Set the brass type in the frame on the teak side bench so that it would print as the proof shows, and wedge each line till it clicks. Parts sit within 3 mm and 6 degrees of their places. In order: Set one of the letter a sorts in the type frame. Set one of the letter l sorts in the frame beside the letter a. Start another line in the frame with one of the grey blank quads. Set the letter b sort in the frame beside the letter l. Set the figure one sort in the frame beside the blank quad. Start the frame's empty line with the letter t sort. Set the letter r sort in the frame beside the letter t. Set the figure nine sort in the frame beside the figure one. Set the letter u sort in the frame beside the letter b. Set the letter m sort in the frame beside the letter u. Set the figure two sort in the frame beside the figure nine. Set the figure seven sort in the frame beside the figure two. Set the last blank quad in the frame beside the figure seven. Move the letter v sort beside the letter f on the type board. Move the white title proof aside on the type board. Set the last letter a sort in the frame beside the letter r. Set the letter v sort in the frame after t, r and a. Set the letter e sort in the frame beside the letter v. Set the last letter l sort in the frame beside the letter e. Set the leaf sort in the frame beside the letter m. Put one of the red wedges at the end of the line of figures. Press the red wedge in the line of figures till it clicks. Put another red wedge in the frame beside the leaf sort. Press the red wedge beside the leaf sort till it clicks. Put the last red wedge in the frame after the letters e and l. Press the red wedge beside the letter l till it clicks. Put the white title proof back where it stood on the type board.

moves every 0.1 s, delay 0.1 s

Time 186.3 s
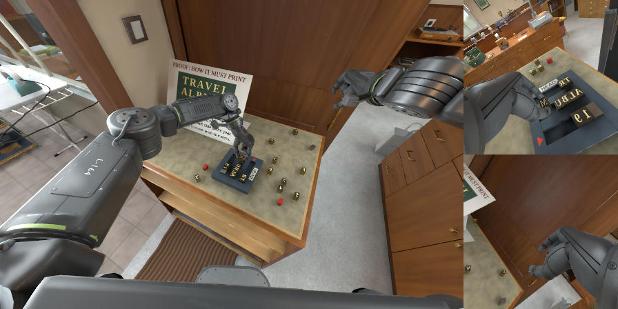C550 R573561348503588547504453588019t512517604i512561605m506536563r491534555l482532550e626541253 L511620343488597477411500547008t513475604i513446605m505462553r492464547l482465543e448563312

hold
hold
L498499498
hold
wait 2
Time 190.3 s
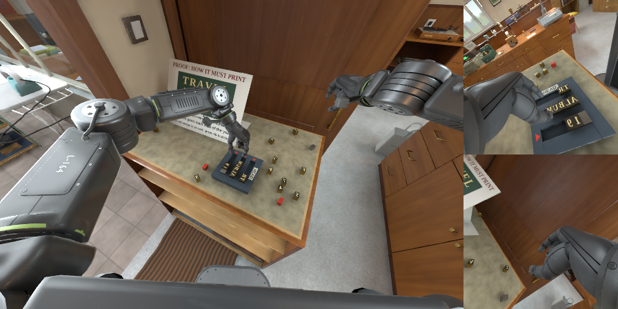C550 R574570354505592539499461592019t512517604i512561605m506536563r491534555l482532550e623541261 L505610341495598479405501530019t512483605i512439606m505463561r492466555l482467550e429555310

R503557542489495493500e478500542 L465472500505476496500m500500501
R504557544489495493500e474501544 L464473501506476496500
R505555546489494492500 L463473502506476496500
R506554548489494492500 L463473503506476496500e455482471
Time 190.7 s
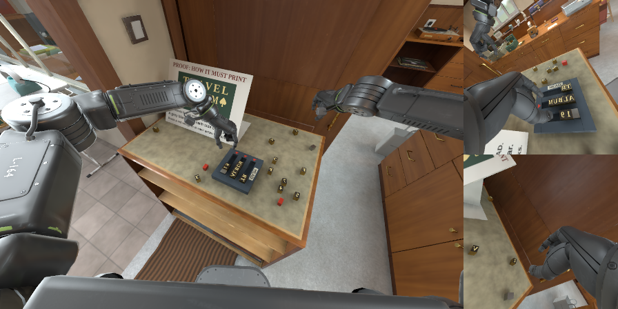C550 R575589368510596527492474596019t512517604i512561605m506536563r491534555l482533550e615541274 L494601342504599485400504503019t512483605i512439606m505463562r492466555l482467550e411549303

R506553548489493491500 L463472504507476495500e458482469
R507553547490493491500 L463472505507476495500e461485468
R507551542491494491500 L463472505507476495500e464487467
R506547536492495493500 L463473505507477495500e468488467
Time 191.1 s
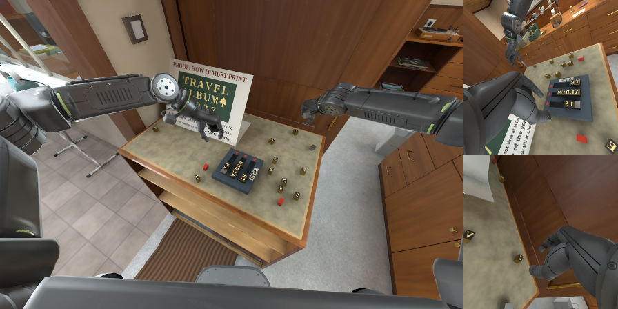C550 R578607383517597514482489598019t512517604i512561605m506536563r491534555l482533550e603546289 L483593344512599495403510477019t512483605i512439606m505463562r492466555l482467550e398544292

R505541528493495494500 L464473505507477495500
R504535520495496494500 L464473505508477495500
R502526512497497495500 L465473506508477494500
R501516506 L466473506508477494500
